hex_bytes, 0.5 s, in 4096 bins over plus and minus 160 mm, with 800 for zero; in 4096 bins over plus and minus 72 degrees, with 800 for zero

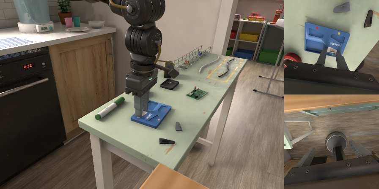R -301 62 53, 0 100 0, -45 0 -89, 110. L 6 318 499, 0 100 0, -46 0 -89, 30. Camera 341, 1 47 88, 100 -2 0

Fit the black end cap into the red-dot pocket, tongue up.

8007FF80080080080000086E8486DB7FE7FF7C7C40
